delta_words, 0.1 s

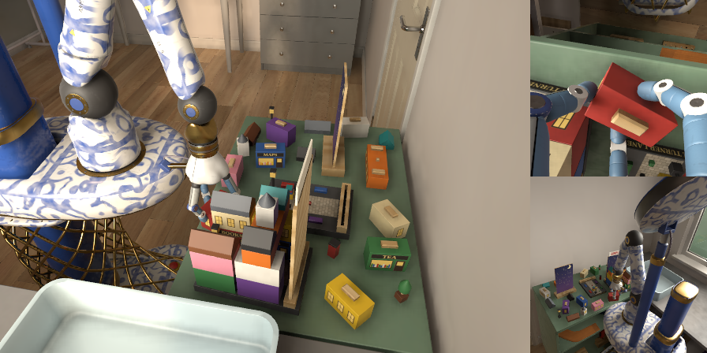R -127 601 599, 3 99 -11, 55 8 83, 46, tips 0 -32 147, 27 15 147, -27 15 147. Base. Camera 649, -1 65 76, 100 1 0

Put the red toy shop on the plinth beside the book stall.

R up 9 away 1 tipaway 0 close 15t500504499i491496497m508498498
